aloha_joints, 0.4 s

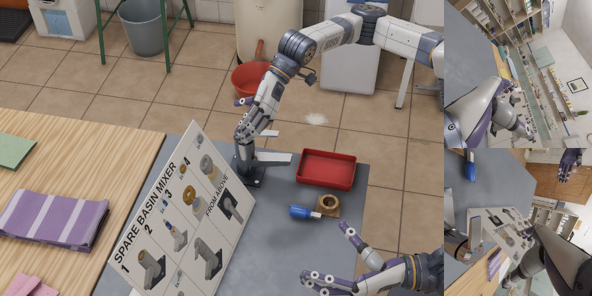R joints 71 58 -57 107 79 -52 -67, 633 -213 243, 82 -6 -56, -2 99 -13, 96, tips 15 -12 123, 21 106 124, 4 106 125, -13 107 122, -28 104 102. L joints 16 16 10 143 22 -68 109, 520 233 337, 72 -67 15, -69 -70 18, 96, tips 15 12 123, 21 -106 124, 4 -106 125, -13 -107 122, -28 -104 102. Torso joints 647. Camera 685 781 1218, 0 -68 -73, -99 8 -7
[0.279, 0.282, 0.168, 2.504, 0.376, -1.194, 1.904, 1.00, 0.015, 0.012, 0.123, 0.021, -0.106, 0.124, 0.004, -0.106, 0.125, -0.013, -0.107, 0.122, -0.028, -0.104, 0.102, 1.244, 1.015, -0.991, 1.875, 1.386, -0.899, -1.175, 1.00, 0.015, -0.012, 0.123, 0.021, 0.106, 0.124, 0.004, 0.106, 0.125, -0.013, 0.107, 0.122, -0.028, 0.104, 0.102, 0.647]

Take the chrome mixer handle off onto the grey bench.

[0.279, 0.282, 0.168, 2.504, 0.377, -1.193, 1.903, 1.00, 0.015, 0.012, 0.123, 0.021, -0.106, 0.124, 0.004, -0.106, 0.125, -0.013, -0.107, 0.122, -0.028, -0.104, 0.102, 1.380, 1.066, -1.101, 1.792, 1.660, -1.036, -1.115, 1.00, 0.015, -0.012, 0.123, 0.021, 0.106, 0.124, 0.004, 0.106, 0.125, -0.013, 0.107, 0.122, -0.028, 0.104, 0.102, 0.647]
